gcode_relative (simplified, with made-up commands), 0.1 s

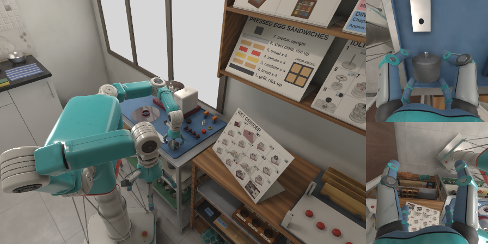R 315 -367 395, 0 0 -100, 0 100 0, 126, tips 0 -73 123, 72 0 123, 0 72 123, -72 0 123. L 397 196 48, -7 10 -99, 15 99 9, 74, tips 0 43 123, 43 0 123, 0 -44 123, -43 0 123. Base. Camera 384 -833 1035, 5 78 -63, 100 -7 0

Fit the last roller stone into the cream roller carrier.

T2 G91 G1 X0.0 Y-0.2 Z-1.2 A0.0 B0.0 C0.0 S74.1
